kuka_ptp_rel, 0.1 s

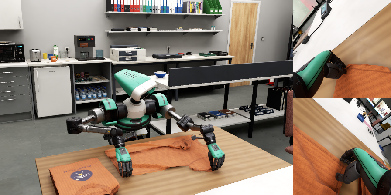R joints 114 64 -84 102 66 -66 43, 666 -276 19, 1 0 -100, 100 -1 1, 46, tips 15 16 124, 21 77 126, 4 77 126, -12 78 122, -28 79 109. L joints 100 12 -36 42 31 -72 13, 831 189 17, -1 1 -100, -100 1 1, 0, tips 16 -38 125, 21 -51 126, 6 -48 126, -13 -47 122, -28 -49 109. Torso joints 50. Base. Camera 1960 -783 819, -87 42 -26, 43 90 1

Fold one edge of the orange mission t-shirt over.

R: PTP_REL {A1 -0.05, A2 -0.01, A3 -0.01, A4 -0.02, A5 -0.04, A6 0.05, A7 0.01}
R: GRIP(45.4)
L: GRIP(0.4)
